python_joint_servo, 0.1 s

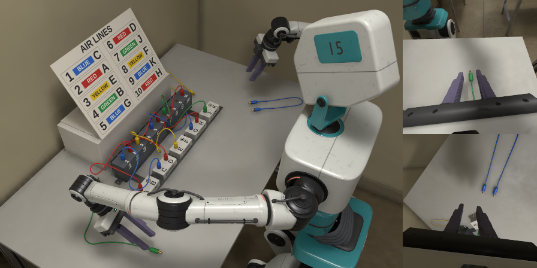R joints 135 80 -122 115 -89 82 -12, 455 -395 156, 34 0 -94, -67 70 -25, 36. L joints 98 37 -129 42 -52 116 10, 423 405 65, -67 -14 -73, -20 98 0, 36. Torso joints 303. Base. Camera -19 857 1173, 34 -60 -72, -87 -50 1
right.servo_j([2.355, 1.391, -2.124, 2.000, -1.555, 1.424, -0.212])
right.gripper.move(0.036)
left.servo_j([1.715, 0.645, -2.253, 0.739, -0.902, 2.016, 0.181])
left.gripper.move(0.036)
torso.move(0.303)
base.move(0.000, 0.000, 0.000)

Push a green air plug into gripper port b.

left.servo_j([1.713, 0.647, -2.250, 0.741, -0.904, 2.014, 0.182])
left.gripper.move(0.023)
